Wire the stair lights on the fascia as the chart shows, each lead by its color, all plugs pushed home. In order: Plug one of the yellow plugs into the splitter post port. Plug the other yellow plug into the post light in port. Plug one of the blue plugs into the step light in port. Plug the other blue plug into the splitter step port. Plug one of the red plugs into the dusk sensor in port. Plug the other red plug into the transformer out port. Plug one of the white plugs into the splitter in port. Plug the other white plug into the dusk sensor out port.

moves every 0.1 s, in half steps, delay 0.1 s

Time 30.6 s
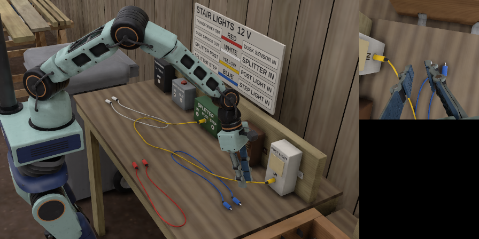C530 R558707518528594479439501421028e469589528

R481514492500544500500
R487510494500532500500
R491506498499520502500
R496502499499510502500
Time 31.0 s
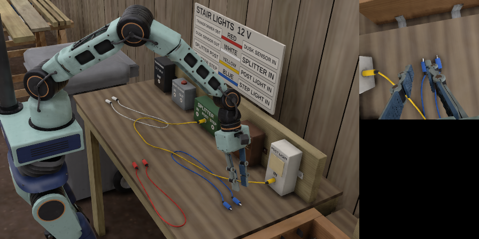C530 R555710517520594472418501442028e472590535

hold
hold
R497520500
R492540501502500501500e510518490
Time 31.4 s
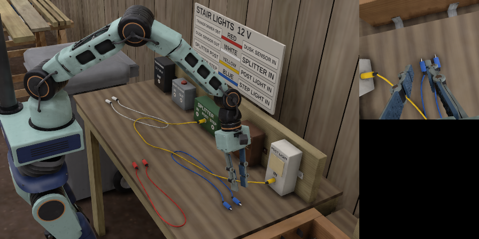C530 R554710517519594471417500445028e473590537

R490554500
R493556499
R496542502
R500522500
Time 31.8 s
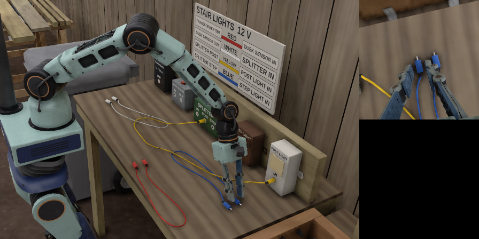C530 R552722517518594472417500445028e476596536

hold
R500502500
hold
R500500500
R500500500500500500472
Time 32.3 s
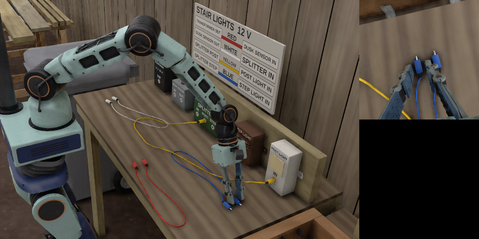C530 R552723517519594472417500445028e477597536

hold
hold
hold
hold
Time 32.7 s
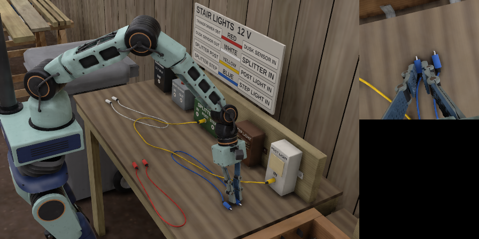C530 R552724517519594472417500445013e477597536

hold
hold
hold
R498480512501496498500
R495458525501488498500
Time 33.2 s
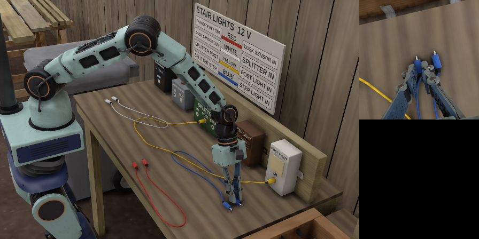C530 R552723517519594472417500445012e477597536

R491444542500472500500
R491448552499458502500
R491466555500450500500
R492486553500446500500
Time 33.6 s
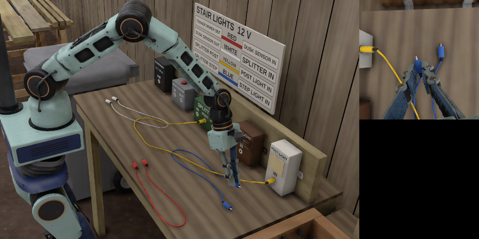C530 R551712527526594477433500426012e471588537

R494494552500444500500e482488472
R494494552502446501500
R492494551502446501500
R492494553503444500500
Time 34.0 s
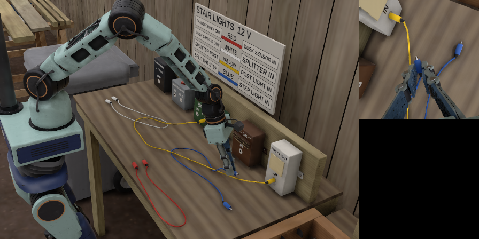C530 R549711538533594489469500405012e467584533

R494494552501444498500
R494494552501444498500
R494498557500444500500
R495504563502446501500
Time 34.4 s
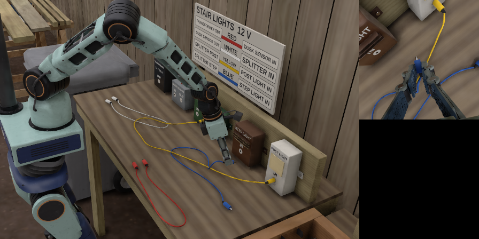C530 R548709550535594504512500401012e464584525

R501510568502452501500
R505516569500460500500e524540481
R506516559501470498500e522532492
R504512539501482498500e514520501
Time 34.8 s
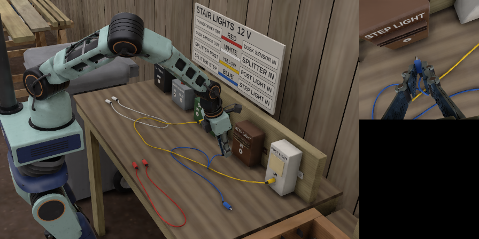C530 R548712565530594515545500411012e467591519

R502506517
hold
hold
hold
R508504499
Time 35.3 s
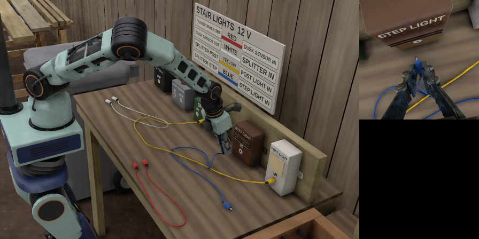C530 R548713568530594517549500413012e469594519

R518506497
R524508499
R526506503
R525504507500502500500
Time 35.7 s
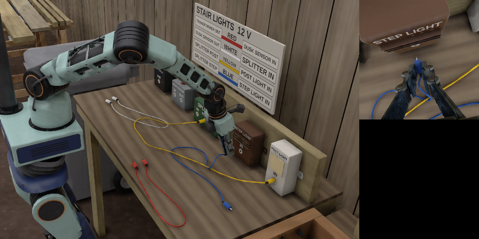C530 R552714568530594517549500413012e471597519

R521502509
R516498508
R515498507
R514498509
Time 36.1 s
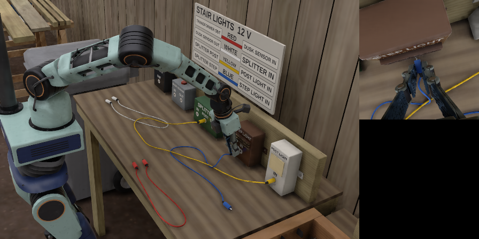C530 R556715570529594517549500413012e474600521

R515498510
R517498511
R518498512
R520498514
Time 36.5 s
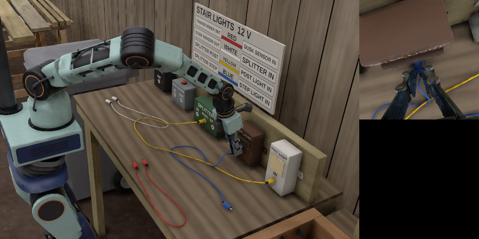C530 R558714570528595516548500412012e475601522

R520498514
R515498510
hold
hold
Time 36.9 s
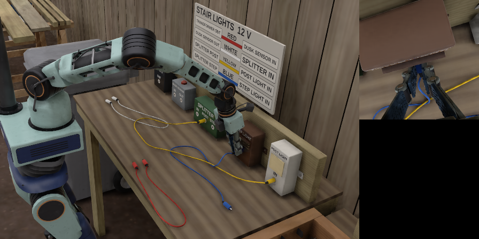C530 R559715571528595516548500413012e476602523

R508498506
R503500503501500496515
R502500501
hold
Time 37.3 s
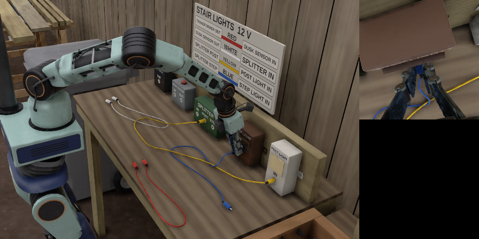C530 R559714571529594516549500413019e476601523

hold
hold
hold
R486480491
